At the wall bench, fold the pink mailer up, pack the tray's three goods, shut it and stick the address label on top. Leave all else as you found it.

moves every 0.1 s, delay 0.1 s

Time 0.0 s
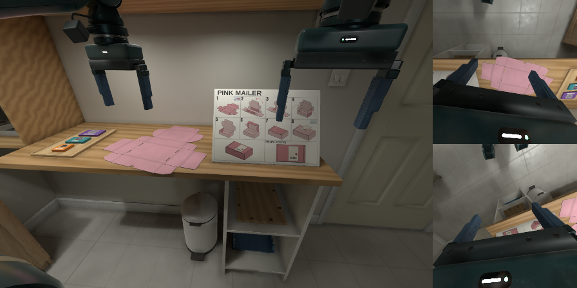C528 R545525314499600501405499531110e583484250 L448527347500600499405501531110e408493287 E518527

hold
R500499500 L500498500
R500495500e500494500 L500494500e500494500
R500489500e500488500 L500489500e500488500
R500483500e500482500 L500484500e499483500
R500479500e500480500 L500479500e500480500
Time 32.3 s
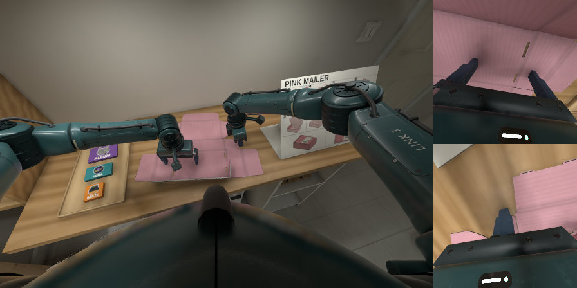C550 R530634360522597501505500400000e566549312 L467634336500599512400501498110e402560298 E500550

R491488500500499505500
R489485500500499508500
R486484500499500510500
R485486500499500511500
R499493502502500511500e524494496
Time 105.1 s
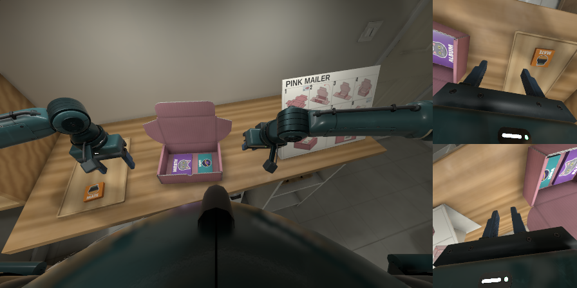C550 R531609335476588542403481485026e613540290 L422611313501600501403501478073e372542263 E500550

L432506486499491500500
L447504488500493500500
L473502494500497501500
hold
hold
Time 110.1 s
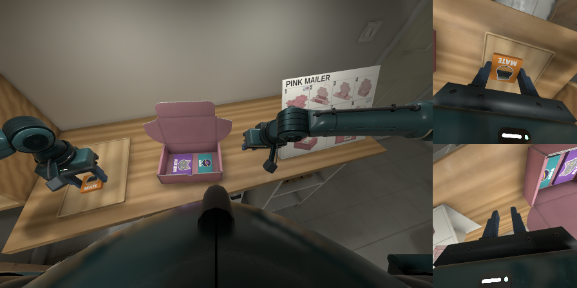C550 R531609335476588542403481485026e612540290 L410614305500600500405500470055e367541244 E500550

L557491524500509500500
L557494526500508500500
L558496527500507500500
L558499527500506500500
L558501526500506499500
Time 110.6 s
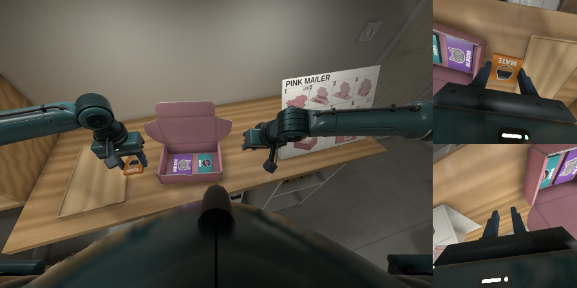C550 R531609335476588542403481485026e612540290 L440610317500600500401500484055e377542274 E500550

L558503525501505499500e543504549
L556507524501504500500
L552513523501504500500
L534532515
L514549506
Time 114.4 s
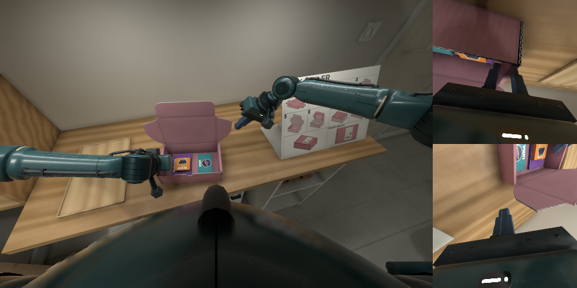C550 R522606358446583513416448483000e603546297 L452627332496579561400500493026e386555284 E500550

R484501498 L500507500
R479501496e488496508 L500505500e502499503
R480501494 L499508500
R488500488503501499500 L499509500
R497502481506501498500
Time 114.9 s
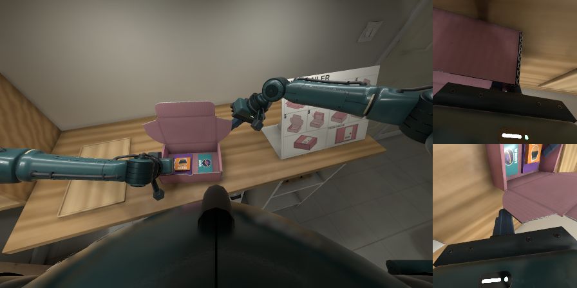C550 R514607356446583514416448482000e599545301 L452630333496579561400501493009e387557285 E500550

R499501477508501498500
R496501476508501498500
R490500478508501497500
R485500480508500497500
R481499485508500498500
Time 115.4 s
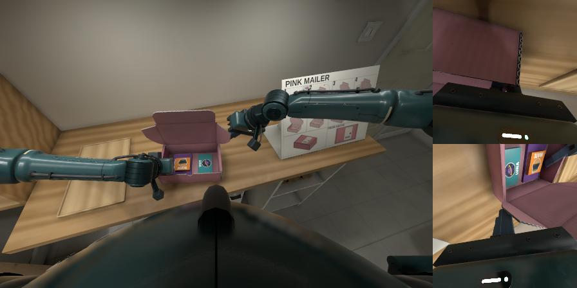C550 R512607345451582528413456477000e604542298 L452630333497579562400501494009e387557284 E500550

R478499490508501498500e486500509
R476497497508501498500e482502511
R474496503508501499500e479503512
R474496508508501499500
R476498512508501498500 L499509500
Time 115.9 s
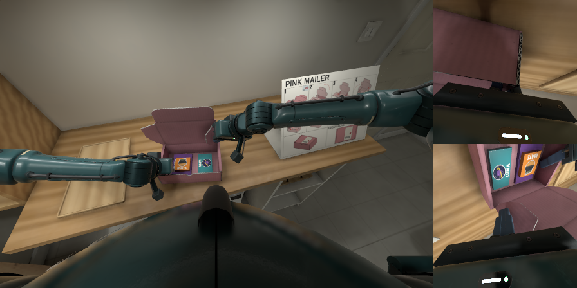C550 R501605342454579541411463473000e597542302 L452630333497579562400502494009e386556284 E500550

R480500518508501498500
R483503521507501499500
R487505523507501499500
R491507523507502498500
R494505515
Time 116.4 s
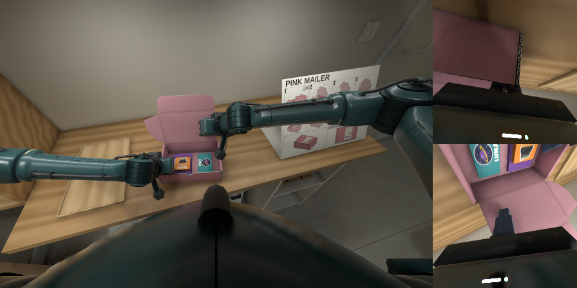C550 R492606351458574552410469470000e587545307 L452630333495579562400500492009e387557285 E500550

R497503504
R502500485500500499500e503498499
R507497467500501498526e508498497
R509495457500503497500e508499497
R510496456500504495500e503499499
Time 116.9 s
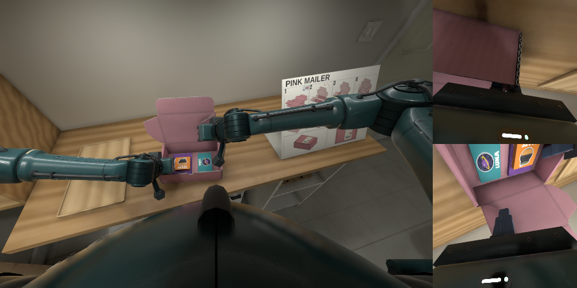C550 R493605344461574555408472471003e586546307 L452630333495578562400500492009e387557285 E500550

R513499463501507492500e494500502
R516503474503509489500e487499505
R518511489505510488500
R518517502508510489500
R518522509510510490500
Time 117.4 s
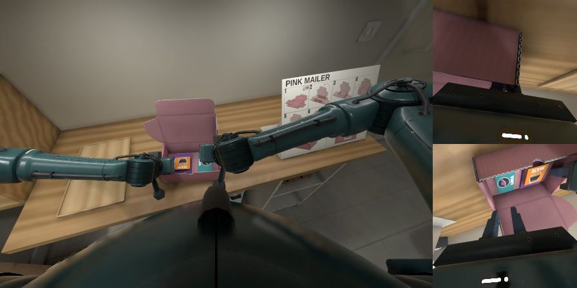C550 R501607330481575564402489484026e583546308 L452630333496578562400500492009e387557285 E500550

R516521510509509492500
R510514507506505495500
hold
hold
hold
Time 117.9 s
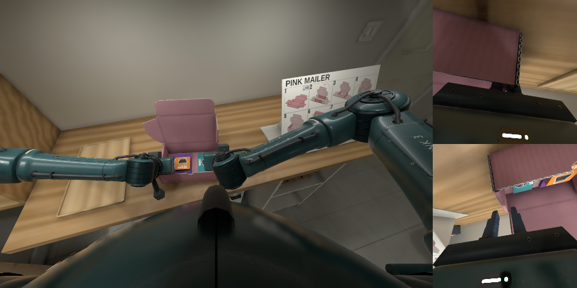C550 R506613333495568573400500493026e578552309 L452630333496578562400500492009e387557285 E500550

hold
hold
R499500502
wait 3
R500514503
R500527505e497512498 L499508499499501500517
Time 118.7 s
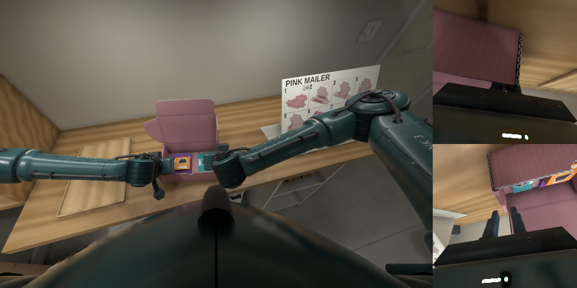C550 R506613333494568573400500493026e578551309 L452630333496578562400500492009e387557285 E500550

R501530504500499500500e496512498 L499505499
R500523502500499500474 L500495501
R500514500 L500475496497500500500
L499456491493501499474
R500504500 L493456491491503495500
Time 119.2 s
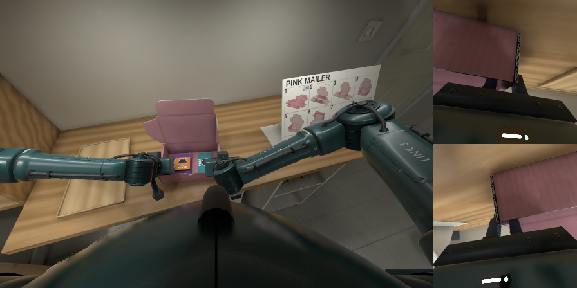C550 R506625334494568573400500492012e577557307 L452627331496580560400500493026e386555284 E500550

R500506499 L486468494490505491500
R503507500 L477480499491506488500
L470487502492506486500
L465489506493506486500
L466490510492506485500
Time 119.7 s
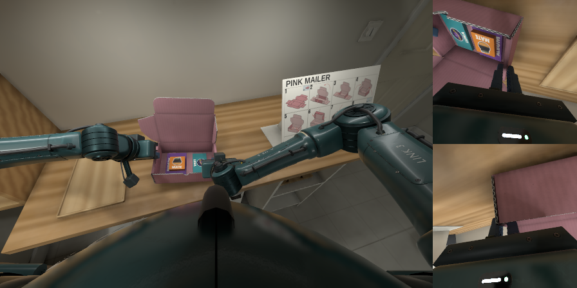C550 R503625334490567573401496490009e576559307 L447612329518588545402519502000e375544269 E500550

L479493521492506486500
L490496519495503491500
L498499509
hold
hold
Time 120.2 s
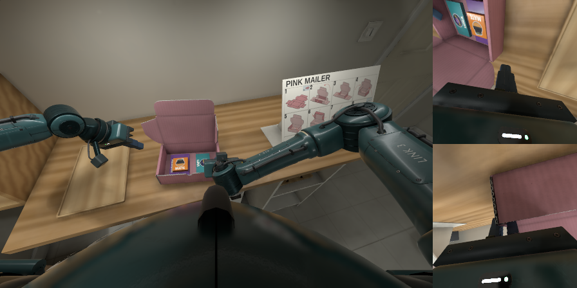C550 R505625334493568573400499491009e576558308 L437609336538586535408538505000e371541261 E500550

R500500501500500500500 L501500501500500500500
hold
hold
hold
hold
R503504500 L496500507497501497500
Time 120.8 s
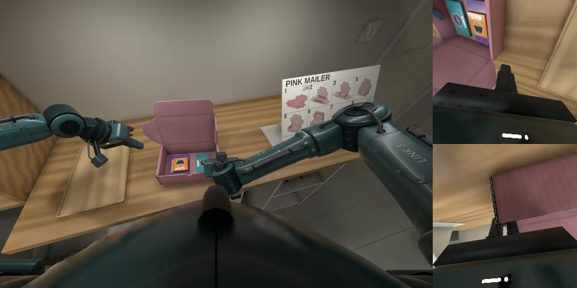C550 R505625334493568573400500491009e576558307 L437608336538586535408538505000e371541260 E500550

R505506500499501500500 L492499517495503494500
R505507500 L490497533492503491500
L491495543490503490500
L495495532493502492500
hold
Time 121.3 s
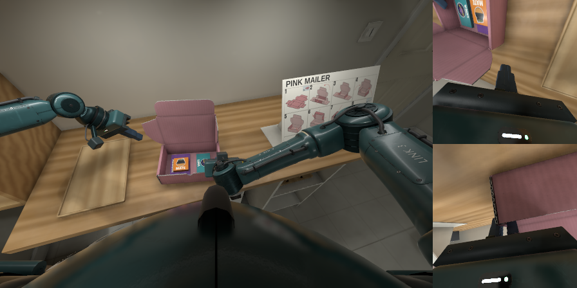C550 R506625335493568573400499492009e577558307 L434607348549584524413549504000e375543270 E500550

hold
hold
L509500502
L518499502500501500500
L523498502
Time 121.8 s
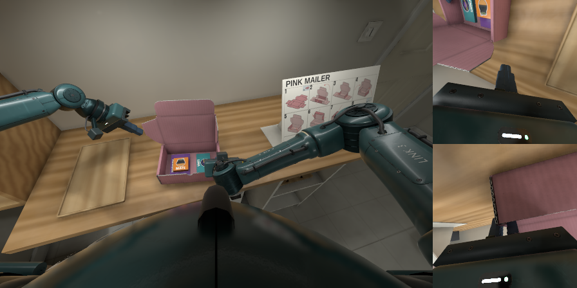C550 R506625335493568573400499492009e577558307 L434607351551583522415552504000e376543272 E500550

L521498500
L514499491503499502500
L507500481506499503500e490493483
L505500477507499503500
L508499478508500503500
